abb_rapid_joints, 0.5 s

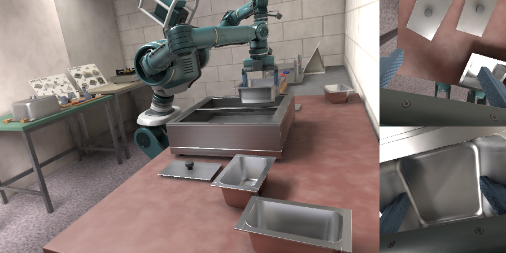R joints 110 40 -105 95 -75 87 -36, 481 -185 164, -1 0 -100, 100 -2 -1, 103. L joints 135 47 -112 100 -59 98 -131, 421 232 297, 0 0 -100, 0 -100 0, 110. Torso joints 305. Base. Camera 698 -1274 383, -43 86 -29, 90 40 -14
T_ROB_R: MoveAbsJ [110.0,39.9,-104.6,95.3,-74.6,87.5,-35.8], vmax, fine, tool0;
T_ROB_R: g_MoveTo 102.8;
T_ROB_L: MoveAbsJ [135.2,47.0,-111.9,99.7,-58.8,97.7,-131.1], vmax, fine, tool0;
T_ROB_L: g_MoveTo 110.0;
Set_torso [305.3];
Set_base [0.0,0.0,0.0];

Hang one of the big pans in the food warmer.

T_ROB_R: MoveAbsJ [104.5,39.0,-108.3,95.5,-79.4,80.2,-35.0], vmax, fine, tool0;
T_ROB_R: g_MoveTo 108.3;
T_ROB_L: MoveAbsJ [135.3,47.0,-111.8,99.6,-58.7,97.9,-131.1], vmax, fine, tool0;
Set_torso [304.3];
Set_base [-0.1,-0.1,0.0];
